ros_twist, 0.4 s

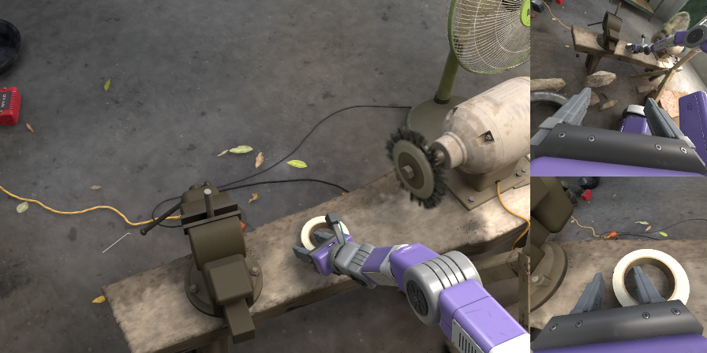R 465 -669 26, 61 -46 -64, -61 -80 0, 52. L 420 65 340, 7 -83 -55, -90 -29 32, 94. Camera 360 107 1325, 16 -58 -80, -97 -26 0

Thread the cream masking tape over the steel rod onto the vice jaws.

right_twist: {linear: {x: 0.003, y: -0.004, z: -0.009}, angular: {x: 0.00, y: 0.00, z: 0.00}}
right_gripper: {position: 0.052}
left_twist: {linear: {x: 0.000, y: 0.000, z: 0.000}, angular: {x: 0.00, y: 0.00, z: 0.00}}
left_gripper: {position: 0.094}
